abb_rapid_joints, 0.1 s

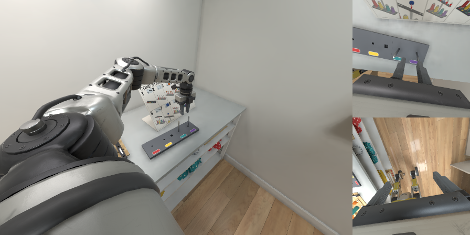R joints 125 42 -98 108 -60 97 -114, 374 -152 392, 0 0 -100, 0 -100 0, 110. L joints 95 56 -114 60 103 -74 88, 510 471 147, 0 0 -100, 100 -6 0, 30. Torso joints 447. Base. Head 49 38. Camera 96 65 553, 51 60 -62, 76 -65 0
T_ROB_R: MoveAbsJ [125.2,41.7,-97.7,107.9,-60.1,97.1,-113.7], vmax, fine, tool0;
T_ROB_R: g_MoveTo 110.0;
T_ROB_L: MoveAbsJ [95.2,56.0,-114.4,59.8,102.9,-74.3,87.8], vmax, fine, tool0;
T_ROB_L: g_MoveTo 29.7;
Set_torso [447.3];
Set_base [0.0,0.0,0.0];
Set_head [49.5,38.0];

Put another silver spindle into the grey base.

T_ROB_R: MoveAbsJ [125.3,41.7,-97.7,107.9,-60.1,97.2,-113.7], vmax, fine, tool0;
T_ROB_L: MoveAbsJ [102.4,64.8,-118.9,70.7,101.2,-75.4,89.5], vmax, fine, tool0;
Set_base [-0.1,0.0,0.0];
